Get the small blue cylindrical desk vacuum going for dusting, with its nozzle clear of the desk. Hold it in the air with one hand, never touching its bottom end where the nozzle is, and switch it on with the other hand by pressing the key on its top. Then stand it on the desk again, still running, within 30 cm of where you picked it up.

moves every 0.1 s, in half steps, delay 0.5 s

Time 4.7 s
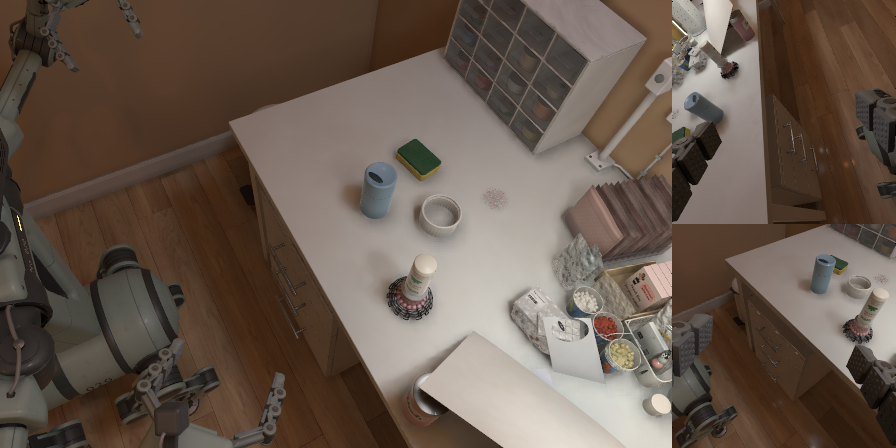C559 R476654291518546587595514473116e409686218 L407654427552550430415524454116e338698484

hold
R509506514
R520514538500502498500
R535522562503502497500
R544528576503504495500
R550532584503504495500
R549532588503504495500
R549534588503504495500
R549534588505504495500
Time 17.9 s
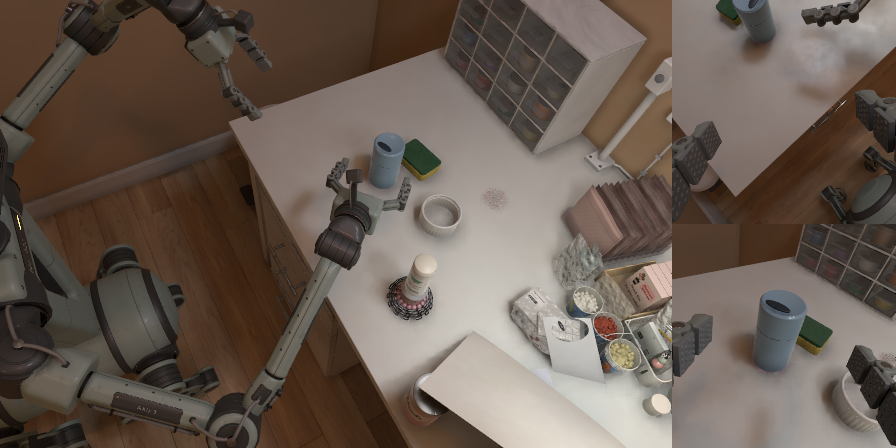C559 R531697398533531589594500465116e470721282 L475666419554584496493500400116e387667460

hold
hold
hold
hold
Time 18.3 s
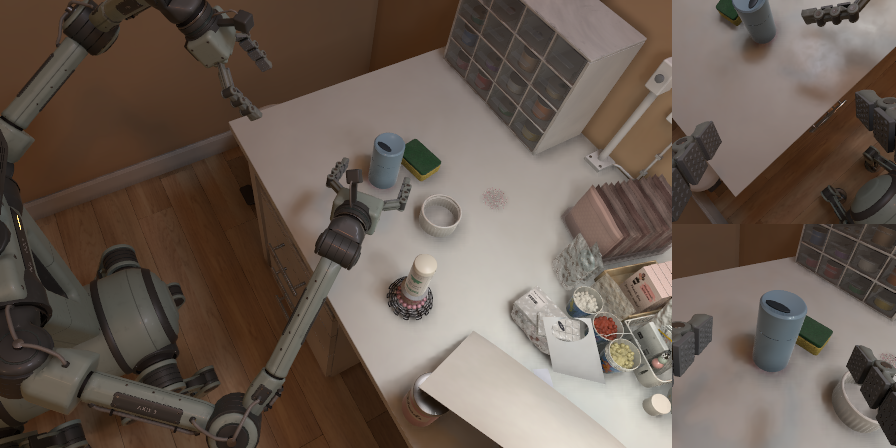C559 R531697398533531589594500465116e470721283 L475666419554584496493500400116e387667460

hold
hold
hold
hold
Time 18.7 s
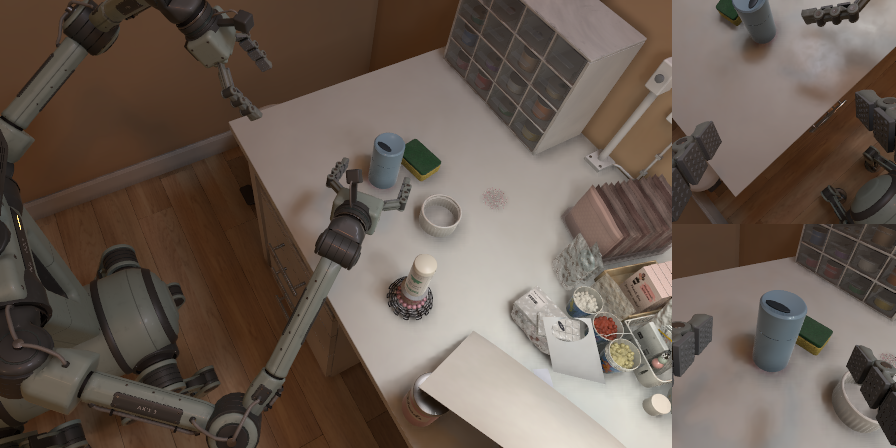C559 R531697398533531589594500465116e470721283 L475666419554584496493500400116e387667460

done
